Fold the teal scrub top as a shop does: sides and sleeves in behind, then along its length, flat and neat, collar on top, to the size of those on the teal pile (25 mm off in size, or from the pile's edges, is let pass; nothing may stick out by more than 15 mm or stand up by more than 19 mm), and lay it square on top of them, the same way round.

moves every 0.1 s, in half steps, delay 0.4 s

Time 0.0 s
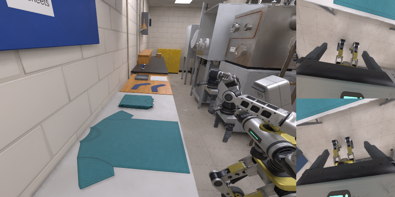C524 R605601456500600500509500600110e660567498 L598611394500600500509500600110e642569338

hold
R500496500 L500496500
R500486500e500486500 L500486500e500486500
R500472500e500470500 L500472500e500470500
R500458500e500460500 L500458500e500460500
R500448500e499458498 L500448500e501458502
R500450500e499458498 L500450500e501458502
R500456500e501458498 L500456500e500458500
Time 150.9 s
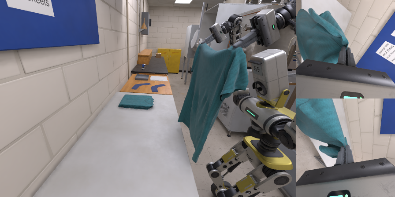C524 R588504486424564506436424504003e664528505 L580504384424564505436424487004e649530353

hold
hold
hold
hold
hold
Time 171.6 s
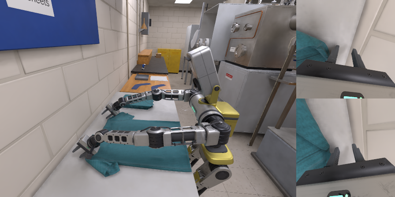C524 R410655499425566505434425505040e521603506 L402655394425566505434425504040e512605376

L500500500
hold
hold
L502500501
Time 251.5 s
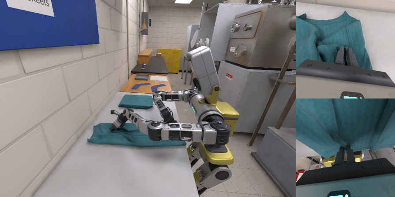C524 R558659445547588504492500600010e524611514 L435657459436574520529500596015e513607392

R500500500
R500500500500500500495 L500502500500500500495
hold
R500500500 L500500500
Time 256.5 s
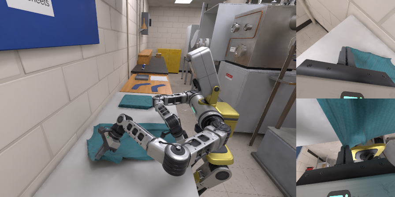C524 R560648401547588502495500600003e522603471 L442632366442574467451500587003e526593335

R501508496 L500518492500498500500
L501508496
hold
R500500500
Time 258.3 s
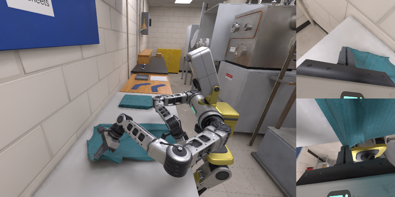C524 R561648400547588502495500600003e522604470 L442628368440574471456500590003e527593334

R498486527 L492460571498520501500
R498488529498500499500 L493466575498522501500
R498492529494500498500 L492474579496524501500
R500494529492500500500 L491482581496524501500
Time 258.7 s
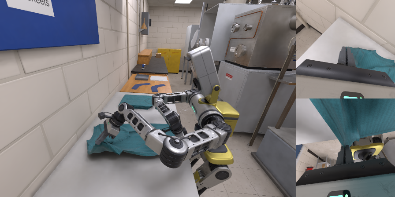C524 R560644405547588502496500600003e521601474 L440617380436574478467500594003e524589339

R500496529492500500500 L493488581494524500500
R498498529490500499500 L493492581492524500500
R498500529488500499500 L492498583491524502500
R497502530488498499500 L494506584491526502500
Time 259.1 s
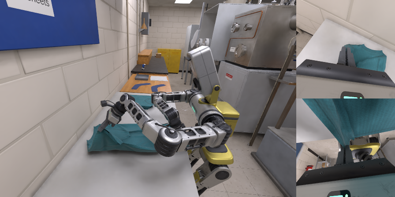C524 R560642411547588499496503600003e520600481 L439610396433573487483502599003e520585347

R498504529488500499500 L495514580491524502500
R498508529488500499500 L494522577493524502500
R498510529487500500500 L495528576493524502500
R498512527487500500500 L497532574491522502500
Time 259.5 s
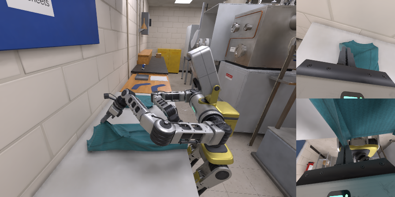C524 R560641417547588492496511599003e519602490 L437609414431572494501508600003e516583358

R499514525488500499500 L498538572491520504500
R499516525490500499500 L497544568493520504500
R498518522490500499500 L497550562493520504500
R498518520488500499500 L498552558493518504500
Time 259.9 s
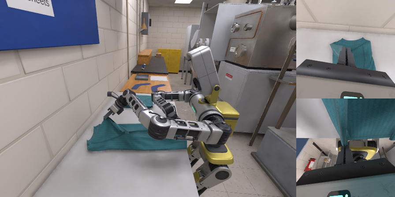C524 R559643423548586484496521598003e520606501 L436614431430571502518515597003e513585368

R499520518487500500500 L499556552493516504500
R499520516489500501500 L499558546493514502500
R500520513490500499500 L498558537495512503500
R501518511490500499500 L499556533494510505500
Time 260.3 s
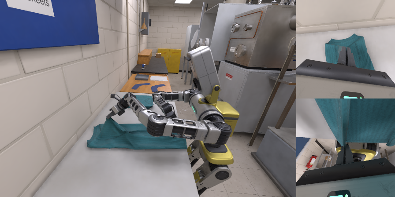C524 R559647428548584477496529596003e523611511 L435624445429570508531521593003e512589378

R499518510492500500500 L499554525494508505500
R500518508492500500500 L500550521495506503500
R499516504492500500500 L500548513495506503500
R499514504492500500500 L499542510495504503500
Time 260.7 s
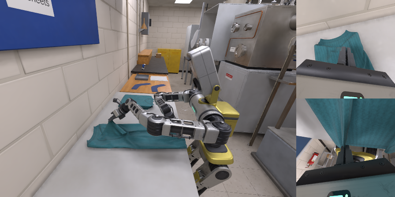C524 R559651432549582470496537593003e527615519 L435636454428569512540526588003e512595386

R499512502492500500500 L500540506495502503500
R499510502494500500500 L500536506
R500508500496500501500 L499528502498502501500
R500506500496500499500 L500518500
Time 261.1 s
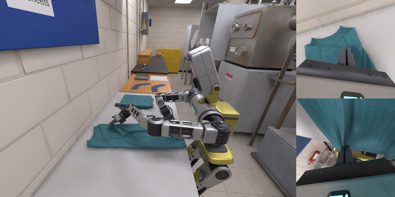C524 R559655433549580465496542590003e531619524 L435647458427567512543531585003e513600390

R500504500 L502510501498500501500
hold
hold
hold
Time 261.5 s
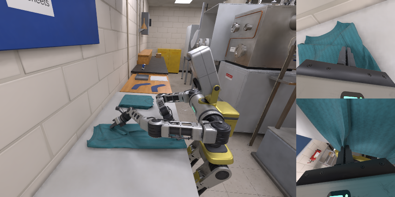C524 R558657433549578462496546589003e533621526 L435654459426567511543533584003e513604393

R501498498499500502510 L497500497500500500510
R501498496500500500514 L495498494500500500514
R500496494500500500500 L496498493
R500496494500500500509 L500496494500500500508
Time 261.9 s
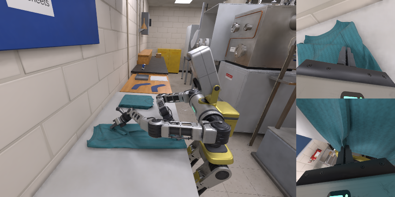C524 R558657433549578461496547588003e534622527 L435655459426566511543534583003e513605394

R498494493 L500494494
R497492495 L502492492
R496490499 L504492493
R493488504 L509490496
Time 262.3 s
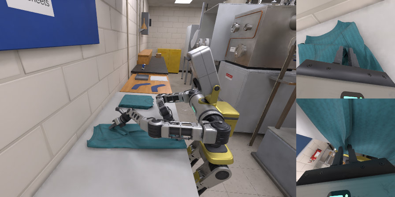C524 R559656432549578461496547588025e533622526 L434655458426566511543534583025e513604393

R489484509 L515486500
R488480511 L519482499
R488478511 L517482499
R488478511 L517480499
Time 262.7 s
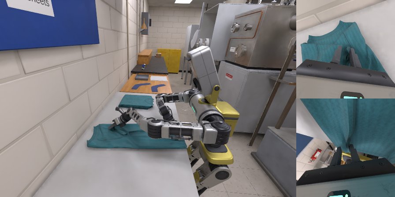C524 R558655432549578461496547588026e532621525 L435653457426566511543534584025e513603391

R489476509 L517478499e497496489
R491476508e496480505 L515478500e500494487
R494484505 L508486500
hold
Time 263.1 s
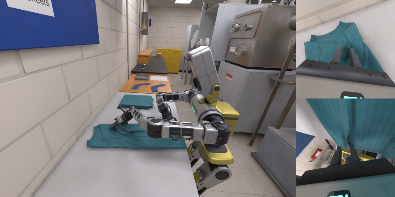C524 R555650434549578461496547588026e532619527 L439649457426566511543535583025e512601388

L502502501
hold
hold
hold
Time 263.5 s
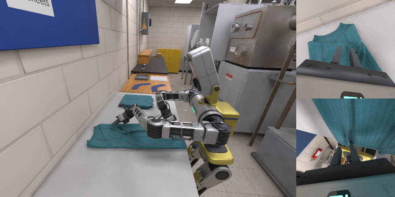C524 R554646436549578461496547588026e532615528 L441645457426566511543534584025e512599386

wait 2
R499500502 L501500498502500501503
R497500510502500501500 L504498495506496500500
R493500517504500501500 L507496490513490500500
R488500526506500500500 L513496483519484499500
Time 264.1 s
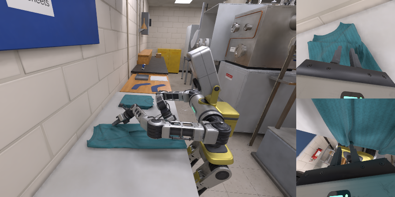C524 R554646436549578461496547588026e532615528 L441646457426566511543534584025e512599386

R486502535508502500500 L519496478525480499505
R484502541510502501500 L519496476528478498500
R485502544510500501500 L519494476528480498500
R485504546513500500500 L519494476527480500500
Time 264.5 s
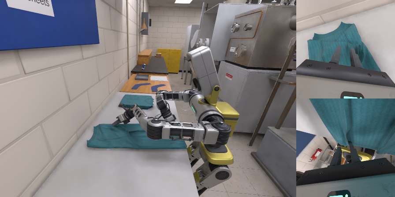C524 R553646437549579462496546589026e533615529 L442645455426566511540530586028e512600384

R484506547515502500500 L519494476527478500505
R485506552516502501500 L519494476527478500500
R488506557516502501500 L519494476527478500503
R489508559519502499500 L519494476528478498500
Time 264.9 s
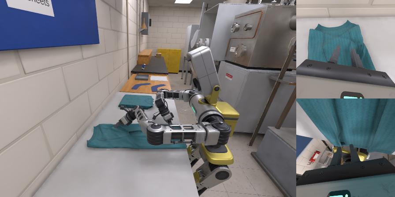C524 R550647446548581467497540592026e536613534 L446644451425565513526512596033e512601376

R493512560523502500500 L519496476528478498503
R499516560527502502500 L519494476527478500500
R505520560527502500500e514484517 L519496476527478500500
R508524552525502499500 L519494476527480500500
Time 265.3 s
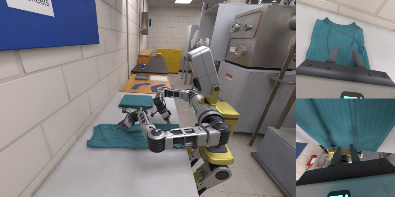C524 R547648457547584475498529596026e539610540 L451643445423562513510492599041e513604369

R507528540521502500500 L520494475526480497505
R507528525515500500500 L518494474526478497500
R506526516508500500500 L519496476527478500503
R506522508 L519496476527478500500
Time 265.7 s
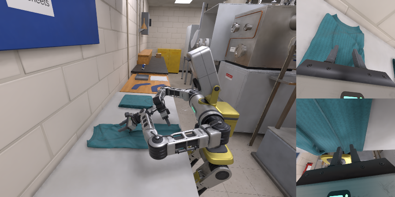C524 R546651468547587488499514599026e543608544 L454642441421560513496474596044e514608363

R505518504 L519494476527478500503
R506512502 L519494476527478500500
R508508500500500500497 L520496475527478500500
R515504500 L520494475527478500500
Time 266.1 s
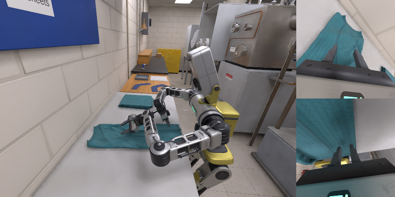C524 R548656476547588499500501600026e545608545 L459640436420559513481455587052e516611357

R519502499 L519494476528480498505
R521504500 L519494476528480498500
R523504500 L520496475527478500503
R525502499 L519494476527478500500
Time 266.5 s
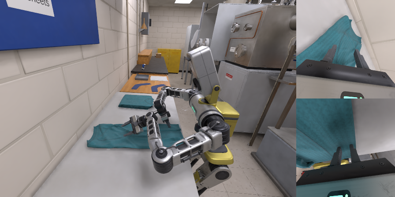C524 R549660477547588500501500600024e545610546 L464639430418556511466437570055e519615353

R527504500500500500503 L519494476527478500503e516526488
R525504499 L520494475525478499500
R523502500501500498497 L520496475526478497500
R521502500 L517494476527478500500e509500482
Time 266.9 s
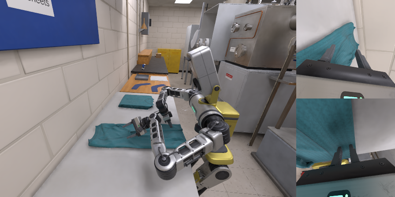C524 R552660477547588500501500600023e547610546 L467638425417555510457426552063e522619348

R521504500 L517494476527480500504e508490479
R517504499 L516494482521484500500e505490483
R513502500 L512498487515488498500e503492490
L506500493509492498500e501494496
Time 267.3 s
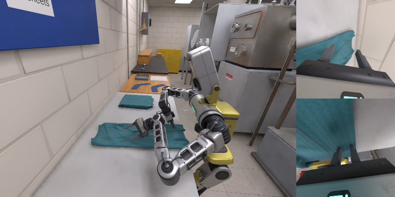C524 R558660477547588500501500600024e548610547 L472637419416554507449418525066e525624345

R504504499500500500503
hold
hold
R500502500500500500497
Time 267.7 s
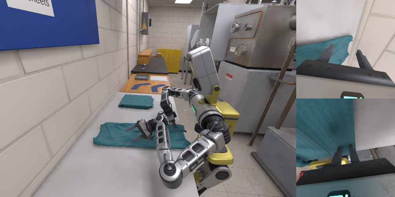C524 R561660477547588500501500600023e548611548 L476636415415553505447415505070e526622342

hold
hold
R502504501
hold
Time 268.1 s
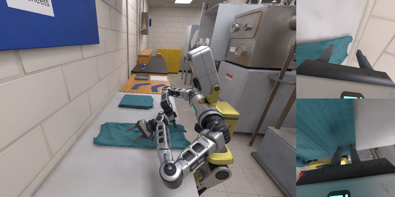C524 R561660476547588500501500600026e548611547 L476636415416553505447415503070e527622342

hold
R500496500
R500488500498500499503
R498476499
R494464500499502502500
R480458498504508507500
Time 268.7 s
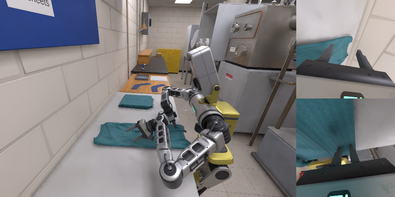C524 R561660476547588500501500600023e548611548 L476636415416553505447415503070e527622342

R468458495506516514505
R460464493505522520500
R458474494506524523504
R456480493505526524500e498470501
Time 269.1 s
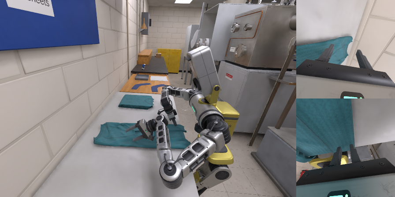C524 R560654477546589499502500600026e548608548 L476636415416553505447415503070e527622342

R456482493505526524503
R456486493505526524500
R456488493505526524503
R454490493503526524500
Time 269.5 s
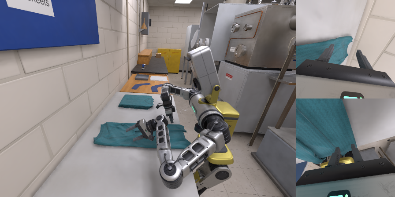C524 R552647475532595497518497598035e547603548 L476636415415553505447415503070e527622342

R452492492502526523503
R452494494500526523500
R450494494500526523503
R450494494497526524500
